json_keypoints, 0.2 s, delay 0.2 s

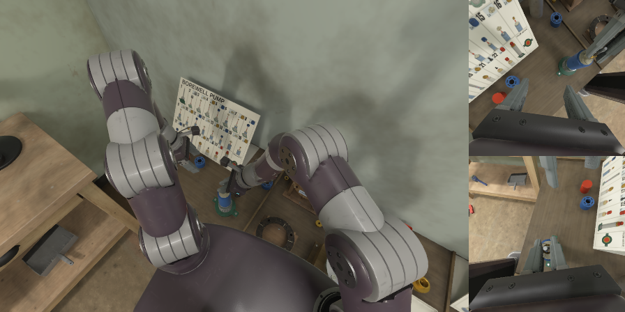R 308 211 198, -10 58 -80, 98 18 1, 17. L 352 349 226, 18 -37 -91, -88 -47 2, 70. Base. Head 24 56. Camera 7 31 922, 51 23 -83, 41 -91 0
{"right": {"points": [320.8, 140.9, 294.1, 289.8, 207.6, 197.4, 326.6, 214.5, 197.7]}, "left": {"points": [330.1, 392.9, 335.6, 312.2, 327.3, 227.0, 391.6, 369.7, 225.6]}, "base": [0.0, 0.0, 0.000], "head": [0.419, 0.977]}

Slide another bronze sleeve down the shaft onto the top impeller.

{"right": {"points": [320.3, 141.5, 279.1, 291.5, 208.2, 182.1, 324.9, 214.5, 182.4]}, "left": {"points": [365.6, 427.1, 251.9, 367.2, 352.4, 147.8, 437.5, 408.5, 147.5]}, "base": [0.0, 0.1, 0.000]}
